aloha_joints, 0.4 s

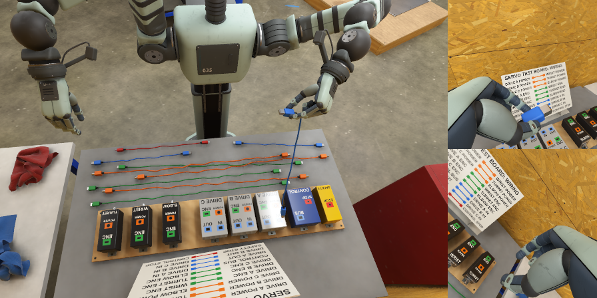R joints 170 -8 -56 107 -52 -33 -7, 427 -372 1301, 0 0 -100, 100 0 0, 16, tips 13 19 105, 13 59 106, 5 37 62, -8 34 56. L joints 158 62 56 117 40 -23 3, 459 144 1326, -1 -75 -66, -100 1 1, 6, tips 13 -26 104, 13 -52 105, 5 -38 52, -8 -36 47. Torso joints 817. Base. Camera 795 -88 1778, -48 10 -87, 13 99 4
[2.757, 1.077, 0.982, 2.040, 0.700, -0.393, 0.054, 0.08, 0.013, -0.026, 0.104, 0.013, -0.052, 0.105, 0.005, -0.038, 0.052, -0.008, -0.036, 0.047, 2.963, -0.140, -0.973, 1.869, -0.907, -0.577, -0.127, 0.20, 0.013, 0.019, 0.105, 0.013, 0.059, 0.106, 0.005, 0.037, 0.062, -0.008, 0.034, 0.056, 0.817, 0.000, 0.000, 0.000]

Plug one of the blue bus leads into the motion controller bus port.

[2.758, 1.077, 0.982, 2.040, 0.701, -0.393, 0.054, 0.00, 0.014, -0.037, 0.101, 0.015, -0.042, 0.102, 0.005, -0.038, 0.052, -0.008, -0.036, 0.047, 2.964, -0.141, -0.974, 1.870, -0.908, -0.577, -0.127, 0.20, 0.013, 0.019, 0.105, 0.013, 0.059, 0.106, 0.005, 0.037, 0.062, -0.008, 0.034, 0.056, 0.817, 0.000, 0.000, 0.000]
